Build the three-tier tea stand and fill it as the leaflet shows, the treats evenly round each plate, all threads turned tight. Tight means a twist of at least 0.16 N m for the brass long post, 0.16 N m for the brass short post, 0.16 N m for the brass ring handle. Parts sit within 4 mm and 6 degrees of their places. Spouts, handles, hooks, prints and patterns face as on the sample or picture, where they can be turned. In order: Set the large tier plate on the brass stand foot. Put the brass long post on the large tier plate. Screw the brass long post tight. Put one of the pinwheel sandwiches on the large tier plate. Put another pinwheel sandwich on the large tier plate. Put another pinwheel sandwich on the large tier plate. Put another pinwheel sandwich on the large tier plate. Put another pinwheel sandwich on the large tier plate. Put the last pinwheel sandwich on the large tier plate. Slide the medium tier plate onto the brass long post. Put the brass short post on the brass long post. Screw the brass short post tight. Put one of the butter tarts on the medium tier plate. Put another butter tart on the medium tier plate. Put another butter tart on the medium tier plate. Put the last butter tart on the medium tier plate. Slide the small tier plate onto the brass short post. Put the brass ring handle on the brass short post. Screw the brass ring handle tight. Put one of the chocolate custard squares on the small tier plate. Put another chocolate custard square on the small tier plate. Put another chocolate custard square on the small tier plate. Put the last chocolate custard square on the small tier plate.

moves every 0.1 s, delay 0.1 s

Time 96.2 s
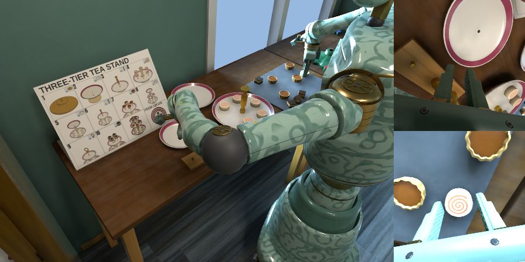C542 R639683558500600500531500595050e701597537 L497668433508591541517458589018e515597344

R500501500500500501497
hold
R501499500500500500497
hold
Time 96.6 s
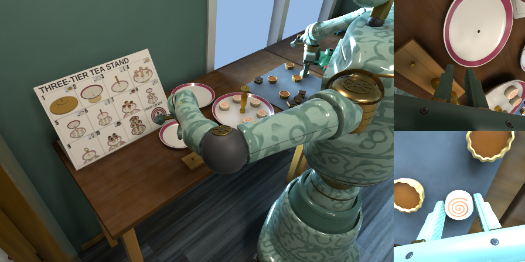C542 R639684558500600500531500595044e701597537 L497668433508591542517458589018e515597344

R500499500500500500497
hold
hold
hold
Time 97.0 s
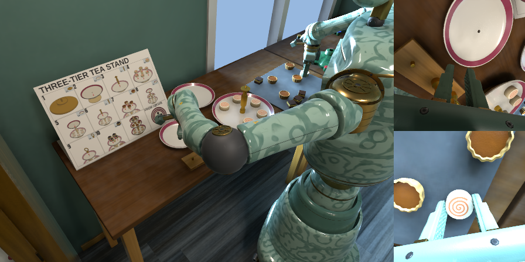C542 R639684558500600500531500595039e701597537 L497668433508591542517458589018e515597344

hold
R500500499500500500497
R500500499500500500496
hold
hold
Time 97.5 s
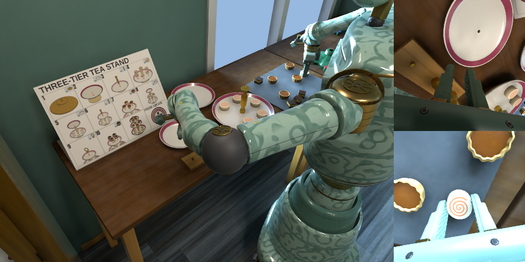C542 R639684558500600500531500595036e700597537 L497668433508591542517458589018e515597344

hold
R498487500500498500500
R493474500500495500500
R481470499500485500500
R467471499500474500500
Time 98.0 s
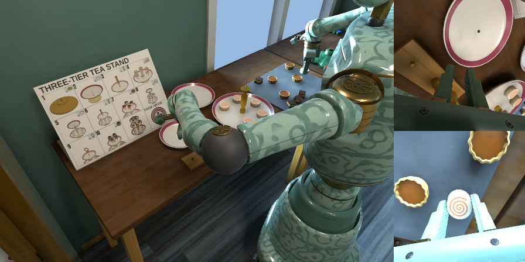C542 R637678558500600500528500596035e701596536 L497668433508591541517458589018e515597344

R457471499500466500500
R453471499500463500500
R452471498500462500500
R452472496500462500500
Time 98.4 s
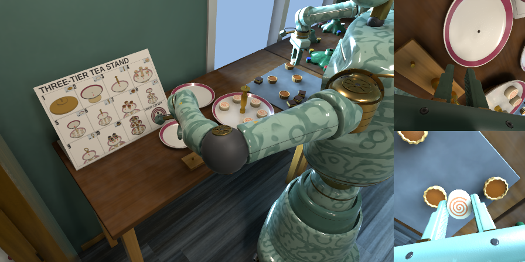C542 R620666558500600500482500598036e690596544 L497668433508591541517458589018e515597344

R453476491500462500500
R455482485500463500500e458494515
R457488476499463500500e457493512
R458493469499462501500e455493509
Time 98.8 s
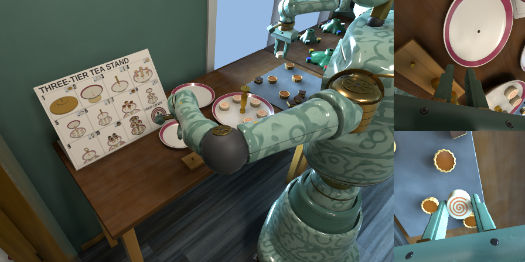C542 R600655554501600500431500573036e672594553 L497668433508591541517458589018e515597344

R459498465500462501500
R459499463500463501500
R459500461500462500500
R459500461500462500500
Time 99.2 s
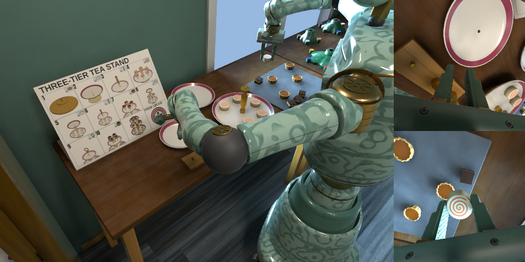C542 R581654540500600500403500524036e652592556 L497668433508591541517458589018e515597344

R459499461499462501500
R460499461499463501500
R460500461499463501500
R459500461500462501500
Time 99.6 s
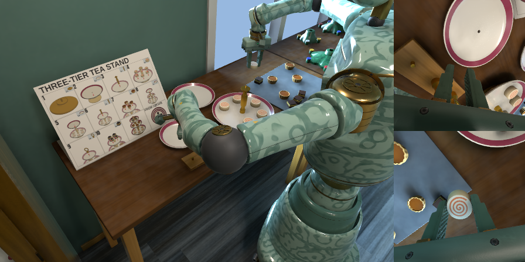C542 R563654523501600500406501467036e629594553 L497668433508591541517458589018e515597344

R460500461500462501500
R462501461500463501500e455506475
R468505459499463501500
R474508456499462501500
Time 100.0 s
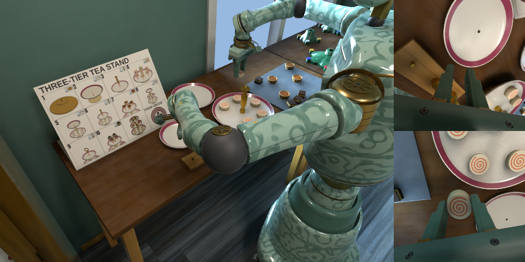C542 R546654506501600500438501421036e607597544 L497668433508591541517458589018e515597344

R482512454500462501500
R489517451500462501500
R493519449500462500500
R495520449500463500500
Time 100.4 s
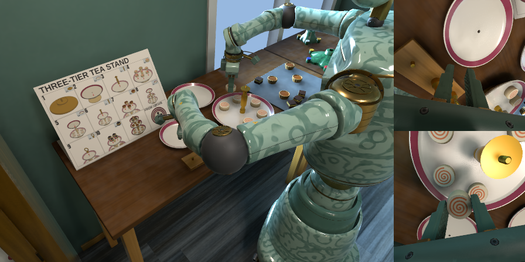C542 R537659486500600500491500400036e593604532 L497668433508591541517458589018e515597344

R496521452499466501500
R497521458499470501500
R498522474500481501500
R499522489500491501500
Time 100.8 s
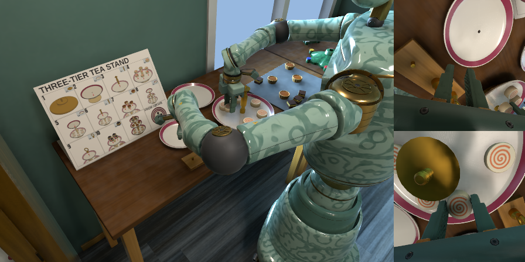C542 R535668465501600500542500409036e585613518 L497668432508591541517458589018e515597344

R500514498
R501505500
hold
hold
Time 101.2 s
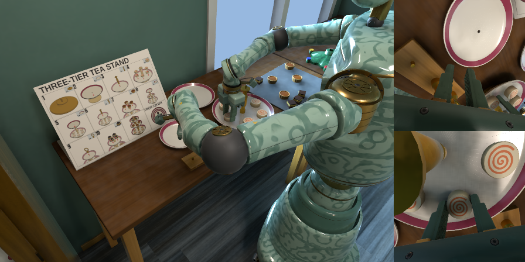C542 R534675462500600500549500413036e584618515 L497668433508591541517458589018e515597344

R501501499
R502502497
R502502497500499500500
R501501499
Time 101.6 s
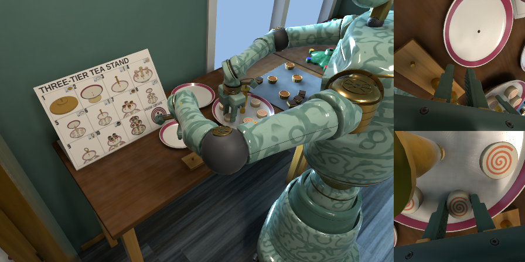C542 R535675462500600500549500413036e584619515 L497668433508591542517458589018e515597344

R500501500
R500501500500500500516
hold
hold
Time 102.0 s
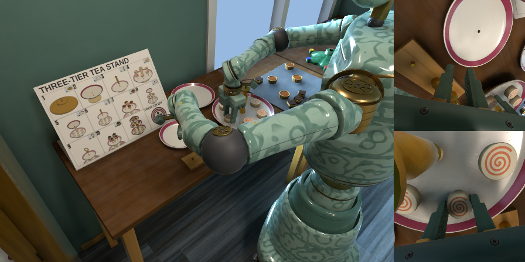C542 R535676462500600500549500413047e584619514 L497668433508591542517458589018e515597344

hold
R501498500
R500490500
R500482501500501500500
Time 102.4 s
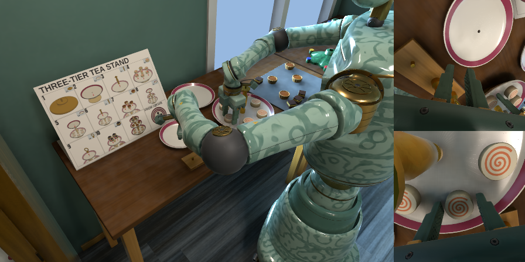C542 R535676462500600500549500413052e584619514 L497668433508591542517458589018e515597344

R500481503500506500500
R499484507501511500500
R497489513502520501500
R496494518503528501497
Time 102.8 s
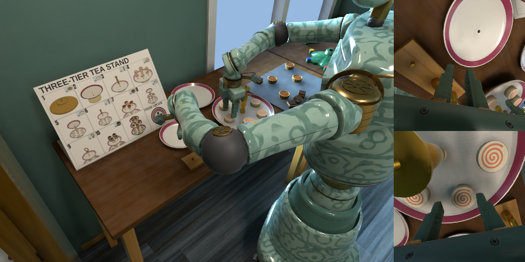C542 R534668464500600501539501408052e584613516 L497668433508591542517458589018e515597344

R496497520503532500500
R497497521503533500500
R497496521504533500497
R497497521504533500500
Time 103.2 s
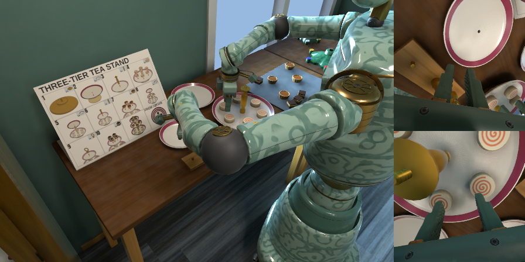C542 R533667473501600505491505401046e584608520 L497668433508591542517458589018e515597344

R497497521504534499497
R497496521503534499500 L500500502
R497496520503533498497 L500501513
R497497520503533498500 L499502527
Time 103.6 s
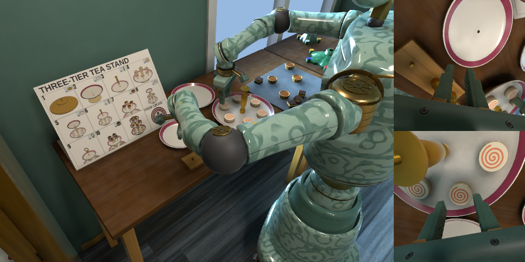C542 R531665482506599509444511418040e585603521 L497668433508591542517458589018e515598344

R497497520503533498497 L497503542
R497498520502533497500 L496504551
R497498520502533497497 L497504556
R498499519502533497500 L497504556
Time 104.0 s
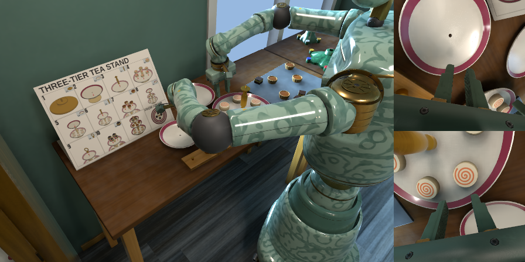C542 R530665490514599507412516455034e584598522 L496670452508591541517458589018e510599359

R498499518501533497497 L497504556
R497499519501533497500 L497504556e503505557
R497499519500533497497 L497504553
R497499518500533497500 L497506546
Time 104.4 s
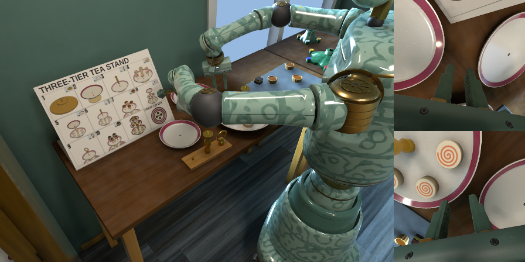C542 R528664499521598499402521503028e584597522 L495672476509591541517458589018e510602384

R497499518500533497497 L499512533
R496499517499533497500 L500516520
R496501517499533497497 L500511509
R495502517499533497500
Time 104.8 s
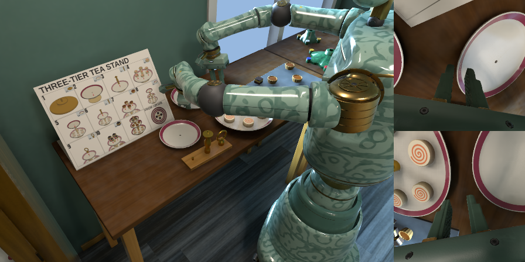C542 R527664506522597487417526549022e585597523 L495677489509591541517458589018e515607400

R495503517498533498497
R495504517497533498500e507513508
R495506517497533498497
R494507517498533499500
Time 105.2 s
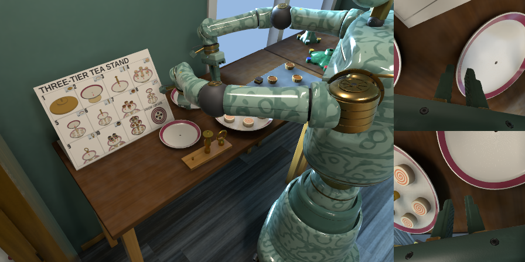C542 R525666514516595473452531582016e587600525 L495677489508591542517458589018e515608401

R494506517498533499500e510510511
R494506517497533500500
R494506518497533500500
R493506519497533500500
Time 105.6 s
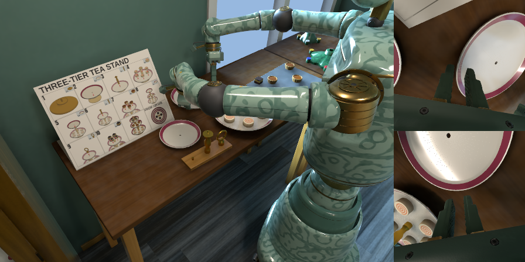C542 R522669522501594465497535594016e591605529 L495677489508591542517458589018e515608401

R493506518497533501500
R493506518497533502500
R493506518497532502500
R493508516498528502500e512500510
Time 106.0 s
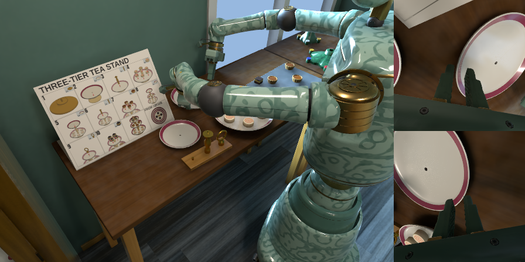C542 R519672530482592464542540582016e597606535 L495677489508591542517458589018e515608401

R493513508499518501500e504503502
R494516500500509501500e498508497
R496513497e497507496
R499504499500501501500
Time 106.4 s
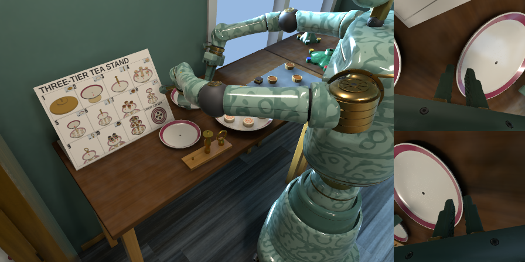C542 R516678533473591468559542569016e599608537 L495677489508591542517458589018e515608401

R501499499
hold
R499500499 L501500500
R497505498 L500503503
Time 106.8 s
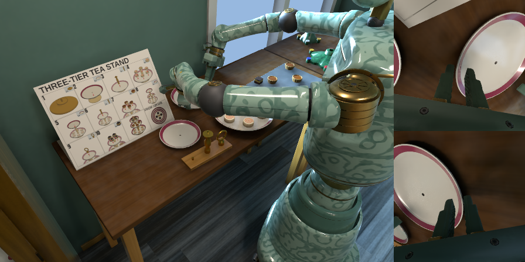C542 R516678533472591468559542568016e600609537 L495677489508591542517458589018e515608401

R495511495 L499507506
R495513495 L500509507
R496512496 L501510506
R498507497 L501510504
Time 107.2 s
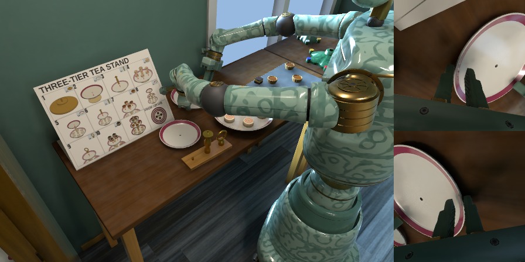C542 R513683531472591468559542568016e597611533 L495681492508591542517458589018e517610404

R500503498 L501508504
L501505502
L501502501
L501500500500500500497
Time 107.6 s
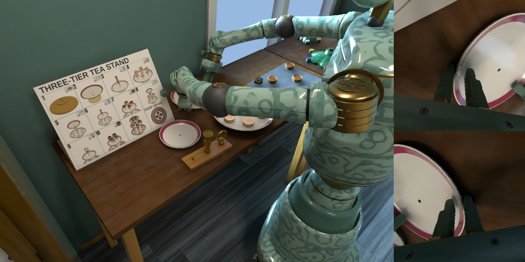C542 R513684530472591468559542568016e596613532 L495684493508591542517458589018e518613406

hold
R500499500500500500485 L501500500500500500485
L500500500
hold
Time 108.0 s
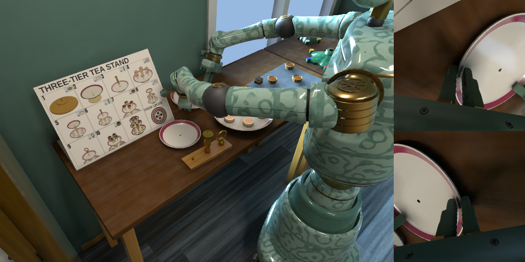C542 R513685531472591468560542568009e596613532 L495684493508590542517457589010e518613406

hold
hold
hold
R501487497 L502487500
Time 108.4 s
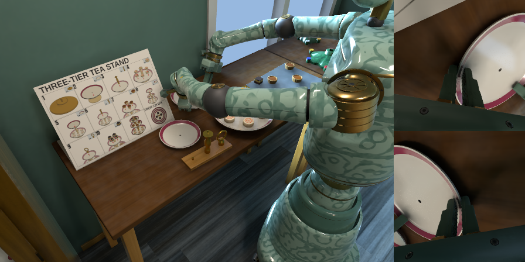C542 R513684531472590467560543567009e596613532 L495684493508590542516457589010e518613406

R504474496 L504474498
R510463491 L511462493
R517459486e520469523 L518458488e487466479
R521454482e523465522 L522454485
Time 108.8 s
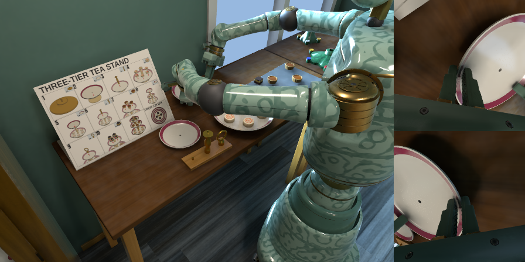C542 R516673529471590468560543567009e600607538 L498673491507590543516457589010e515607401

R524451480e523465519 L524451484
R525450480e522467515 L525449483
R525451479e520468511 L525450483
R527453477 L528452481
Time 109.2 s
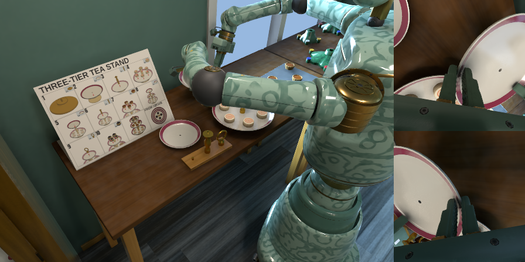C542 R525653521471590468560543567009e611593546 L507653483507590542516457589010e511591390

R531459474 L532457478
R537468470 L538467474
R542479466 L543478471
R545489463 L546488468
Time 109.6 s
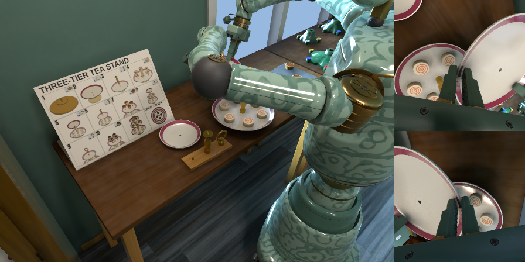C542 R539638511471590468561543567009e622582550 L521637472507590542516457589010e511579379

R546496462 L547495468
R545499463 L546498469
R542500465 L543499471
R531506474e507497501 L532505480
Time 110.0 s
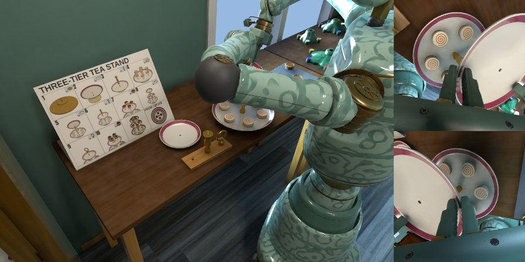C542 R558636496471590469561543567009e633578553 L540636458507591542516458589010e512573368

R518512483e501499501 L519511489
R507509491 L508509497500501499500
R502503495
hold
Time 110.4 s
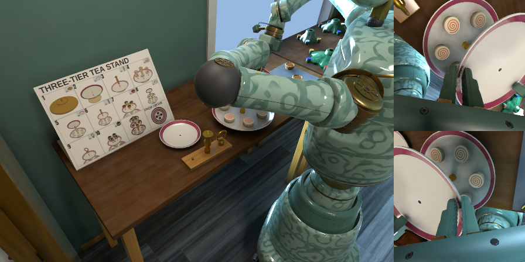C542 R564640491472591468561542567009e636578553 L546639453508590542516457589010e512573365

L502498502
hold
R500502496 L501501502
R500503495 L501503501
